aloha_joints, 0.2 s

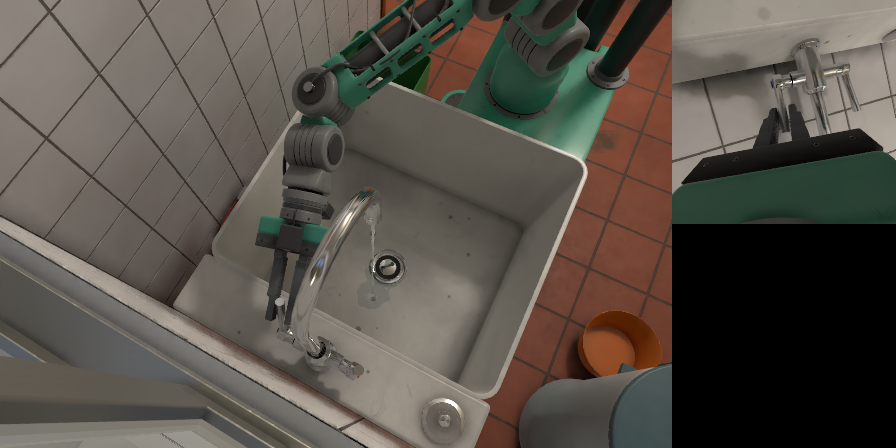R joints 33 25 14 77 -45 0 -17, 767 -170 965, 91 25 -32, -25 97 4, 19. Torso joints 339. Camera 830 17 1720, -28 -23 -93, -48 88 -7
[0.569, 0.433, 0.244, 1.348, -0.782, 0.006, -0.290, 0.17, 0.339]

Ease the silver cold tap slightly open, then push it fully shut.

[0.569, 0.433, 0.245, 1.348, -0.782, 0.005, -0.290, 0.00, 0.339]
